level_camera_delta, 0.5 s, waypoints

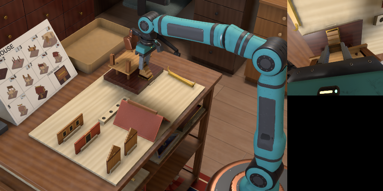R 28 1160 1597, -10 99 -4, -56 -8 -82, 35. Base. Camera 2116, 1 64 76, 100 -2 0

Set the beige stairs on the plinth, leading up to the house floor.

R501506500500500501465 B500500500
